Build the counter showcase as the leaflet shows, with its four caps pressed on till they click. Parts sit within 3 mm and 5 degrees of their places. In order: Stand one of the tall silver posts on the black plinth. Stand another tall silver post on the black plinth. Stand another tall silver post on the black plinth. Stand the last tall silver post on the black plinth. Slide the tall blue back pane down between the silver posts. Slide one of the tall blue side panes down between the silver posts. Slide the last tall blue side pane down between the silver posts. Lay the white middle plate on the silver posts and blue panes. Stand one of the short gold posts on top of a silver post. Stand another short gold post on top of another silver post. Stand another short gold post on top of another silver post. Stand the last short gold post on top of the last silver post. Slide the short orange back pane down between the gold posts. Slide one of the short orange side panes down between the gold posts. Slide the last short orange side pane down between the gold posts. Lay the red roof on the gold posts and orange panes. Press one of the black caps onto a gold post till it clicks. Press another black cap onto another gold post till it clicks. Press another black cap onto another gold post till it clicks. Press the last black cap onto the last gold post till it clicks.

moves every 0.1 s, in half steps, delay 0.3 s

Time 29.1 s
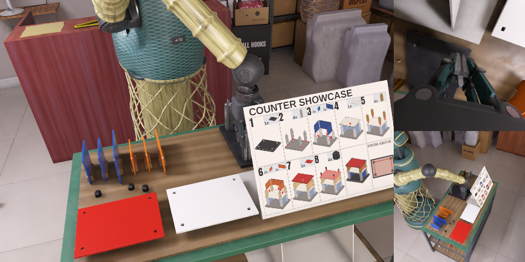C534 R526652459500600500403500474022e445513488

hold
R500500500
R500478500
R500456500
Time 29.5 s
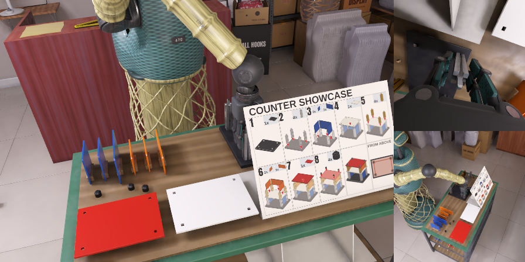C534 R526653459500600500403500474039e445513488

R500438502
R500430502e472466517
R502428500e473468515
R508432503e479470516
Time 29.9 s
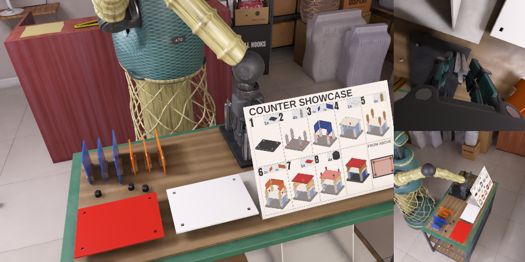C534 R526648459500600500403500474039e444511489

R534446516e507480520
R561466532500500500500e537492521
R583488544e559502521
R593502548e574510520
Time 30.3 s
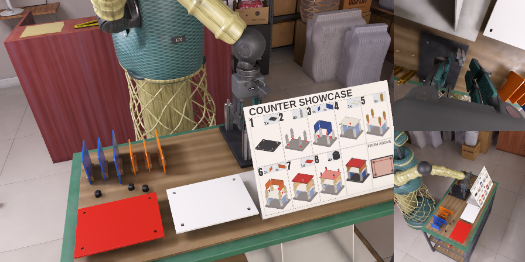C534 R527633459500600500403500474039e438503493

R595508550e578516520
R595508548e577520522
R596508550e577522526
R596508550e574524528
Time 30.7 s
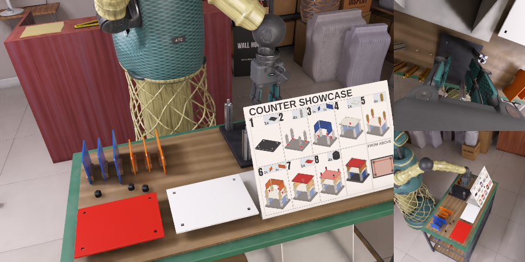C534 R543629468500600500403500474039e450503498

R596508550498500498500e574528528
R596508550e572530528
R596508550e572532529
R595508550e571536531
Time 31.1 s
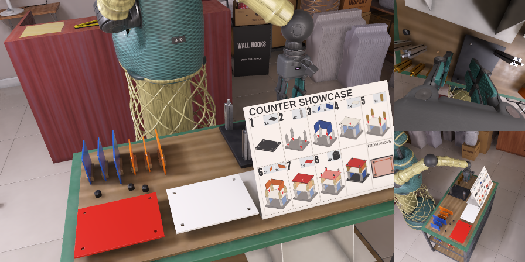C534 R564631479500600500403500475039e468508504

R583512544e561540523
R568516537e542546504
R541524522e524540492
R515528507e512526492
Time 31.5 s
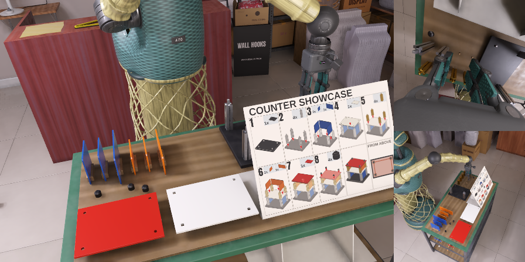C534 R583632489500600499403500475039e484516511

R502518502e503510496
R500508502e500504498
hold
hold
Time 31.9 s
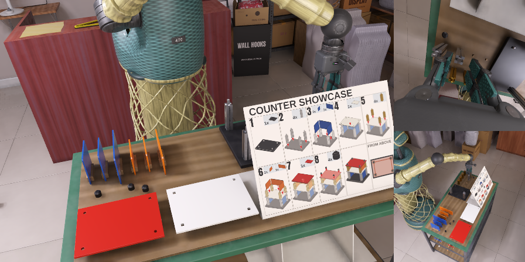C534 R595637495500600499403500475039e491524511

R498518498
R499540496e502530480
R498558498e502548468
R498566498e506546477
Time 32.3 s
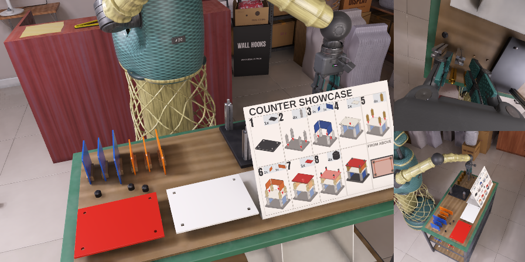C534 R595638495501600499403501475039e491525511

R500558500e512536490
R502542502e513524498
R500524502e506514499
Re500504498
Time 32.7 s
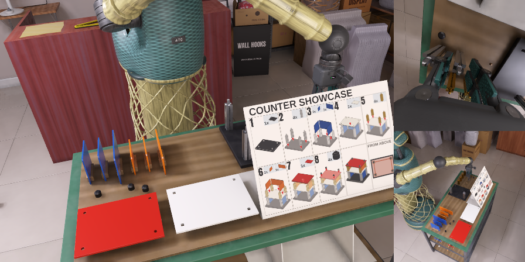C534 R595648495501600499403501475039e492533506

hold
R500498500500500500473
hold
hold
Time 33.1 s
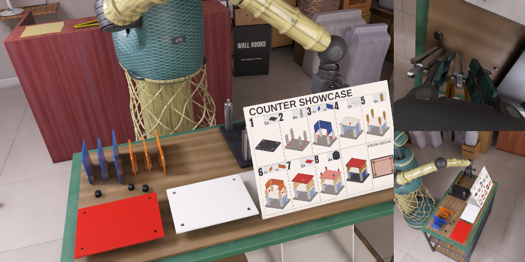C534 R595656495501600499403501475039e493537506

hold
R500496502
R500478502
R498454500
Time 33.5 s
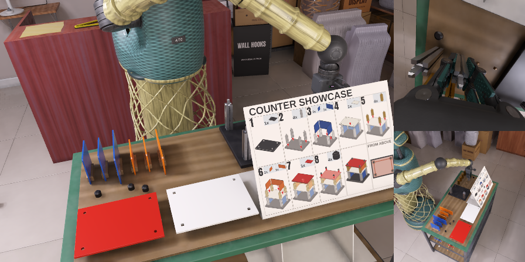C534 R595656495501600499403501475022e493537505

R494434501
R489426504e477454506
R479424504e467450502
R466428508e459444501
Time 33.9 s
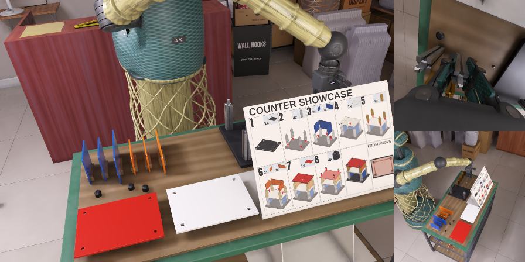C534 R595651495501600499403501475022e492533506

R448436515e449438501
R433446522e441434499
R418464526e435438498
R407478528e431440498
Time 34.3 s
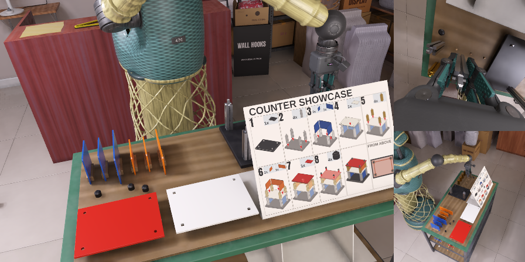C534 R590635496501600499403501475022e485522507

R401492531e433446498
R399502530e437452501
R401520531e445464500
R405536527e458476498
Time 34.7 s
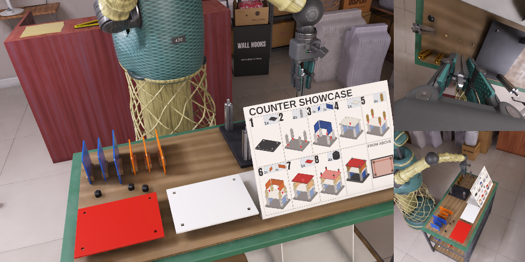C534 R573627501502600499403501475022e471507507

R423558520e482494497
R446574517e507510493
R472572509e523520494
R489554504e525520496
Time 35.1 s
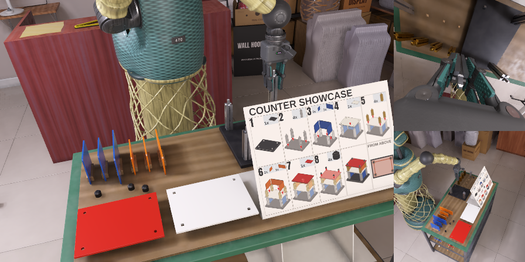C534 R552631508502600499403501474022e459498507

R496528501
R500506500
hold
hold
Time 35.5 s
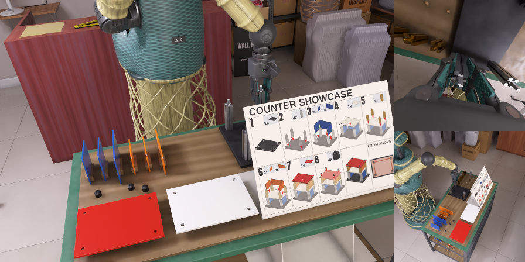C534 R544645510501600499403501474022e462502506

R500500500
R500504500
R500506500
R502508500
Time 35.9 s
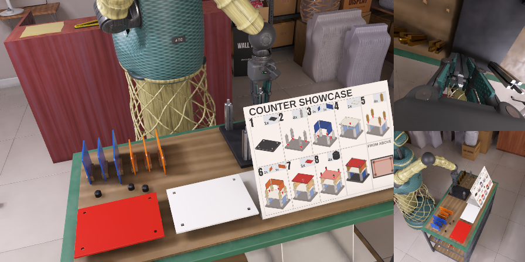C534 R544647510501600499403501474022e462502506

R500510500
R500510502
R500508502
R500508500
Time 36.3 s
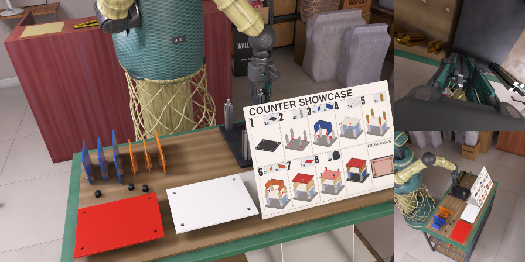C534 R544649510501600499403501474022e463503506

R500508500
R500508500
R500508500
hold
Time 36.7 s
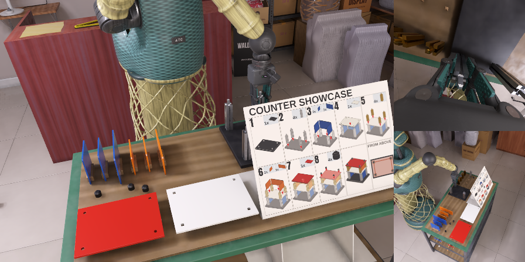C534 R544651510501600499403501474022e465504506

hold
R500502502500500500517
hold
hold
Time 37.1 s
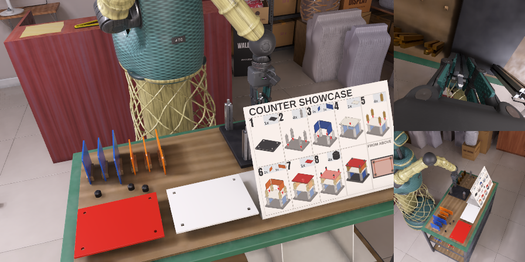C534 R544652510501600499403501474022e466505506

hold
R500496500
R500478500
R502458500e476482500
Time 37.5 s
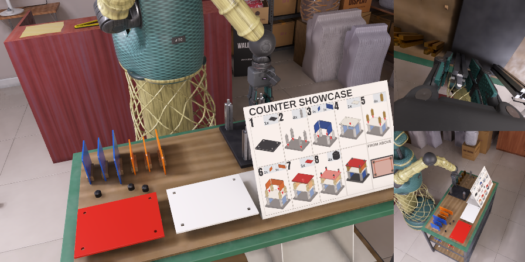C534 R544653510501600499403501474039e466505506

R502442500e465476500
R500436500e465474504
R500434500
R504438501
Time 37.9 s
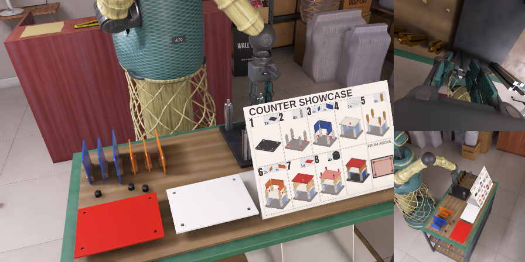C534 R544646510501600499403501474039e463503506

R523446498
R546460492
R572480487e536526494
R588498486e554542492
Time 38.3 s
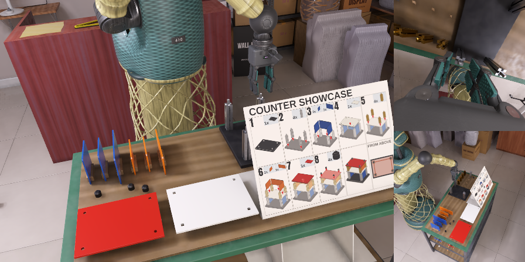C534 R545632510501600499403501474039e456496508

R594508485e567548498
R597510483500500500500e571550503
R597510483e570552505
R597512483e570554507
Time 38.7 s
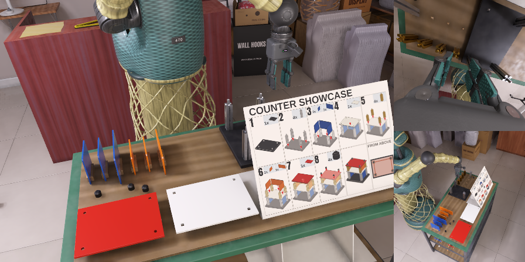C534 R559628507501600499403501474039e462500508

R598512486e570556509
R598510486e569558513
R596510485e568564515
R594512485e567570514
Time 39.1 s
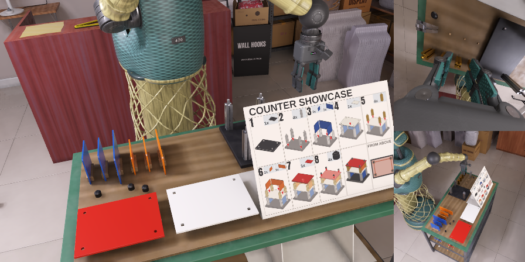C534 R580630504500600500403500475039e478512508

R580516486e553574502
R561518491e538568495
R536524494e523548496
R513528498e508532491
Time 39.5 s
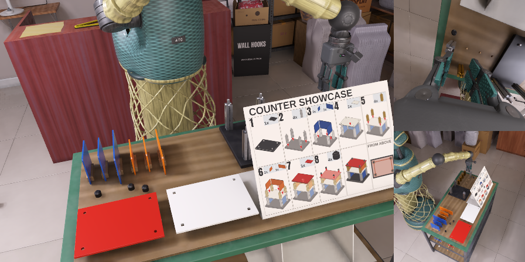C534 R601632500500600500403500475039e493527511

R502518500e498516489
R498506500
hold
hold
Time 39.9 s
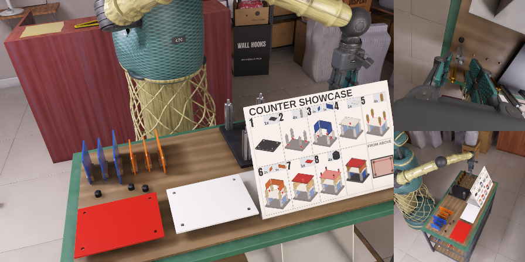C534 R610638499500600499403500475039e499539510

R500520498
R499542494
R499558496e506538487
R500564500e500554476
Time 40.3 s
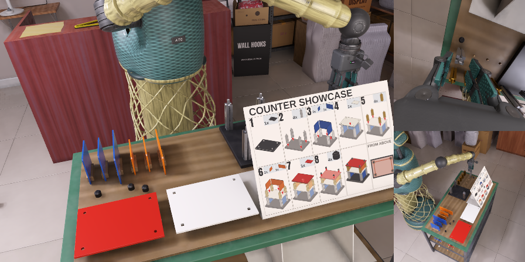C534 R610639499501600499403500475039e498539509

R500558502e502550480
R500544500e503530492
R500524502e504514499
hold
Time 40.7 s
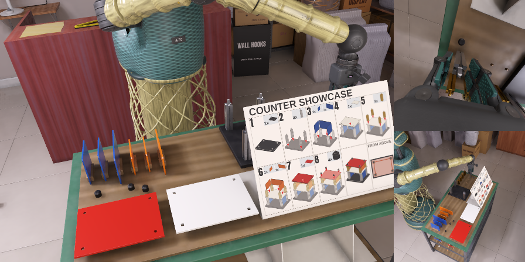C534 R610652498500600499403500475039e499548506

hold
R498498500500500500473
R500500500
hold
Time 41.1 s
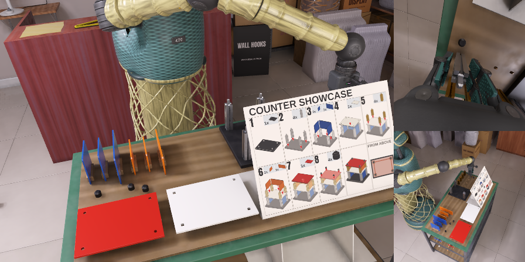C534 R610656498500600499403500475039e500552505

hold
R500496500
R498482500
R493464495
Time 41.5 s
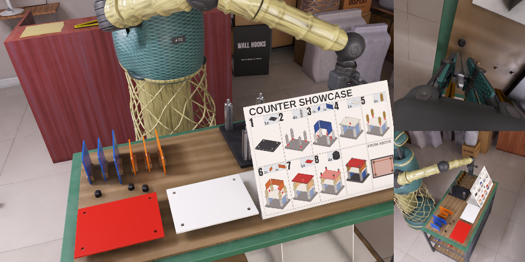C534 R610656498500600499403500475022e500552505

R471460482
R449464470e453460469
R432474461e441462459
R425480456e436462460
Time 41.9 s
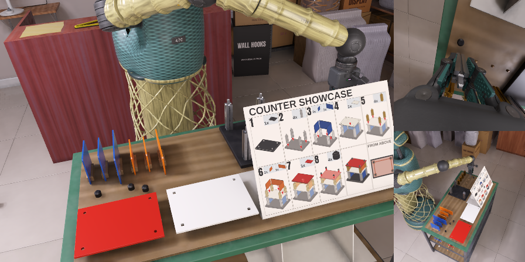C534 R609653498500600499403500475022e499549505

R419486455e432466459
R415486452e428468460
R414488450e428470462
R414490450e427474464
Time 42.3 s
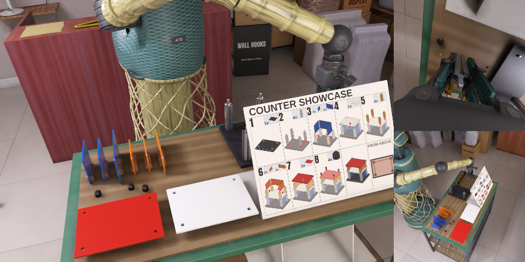C534 R594646489501600499403501475022e487540498

R411492451e425476466
R411494451e426478470
R418496450500498500500e430484473
R427502456e438492474
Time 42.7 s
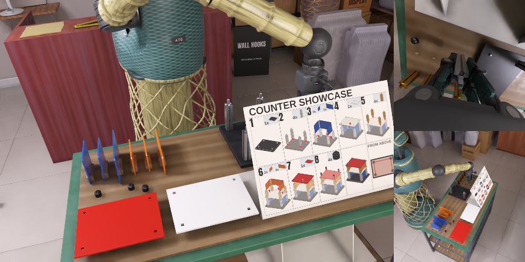C534 R575644478501600499403501475022e471533489

R447514470
R470520484
R491516496
hold
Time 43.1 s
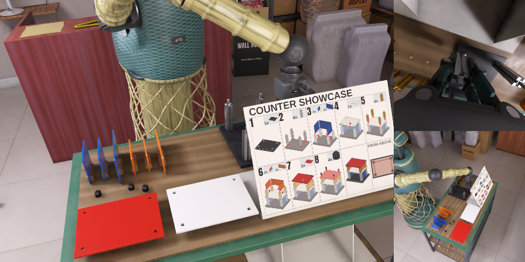C534 R559644468501600499403501474022e455530482

hold
hold
R500500498
R500502498
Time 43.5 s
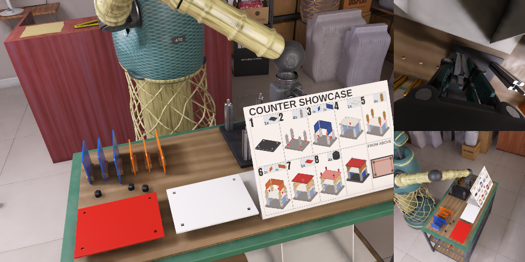C534 R555647466501600499403501474022e453530481

R498504498
R498506500
R500508500
R500510500
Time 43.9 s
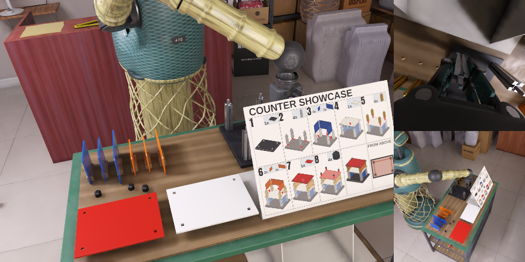C534 R555648466501600499403501474022e453530481

R500508500
R500508500
R500508500
R500508500
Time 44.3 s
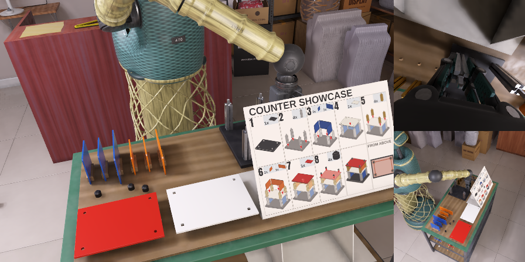C534 R555650466501600499403501474022e453531481

R500506500
hold
hold
hold
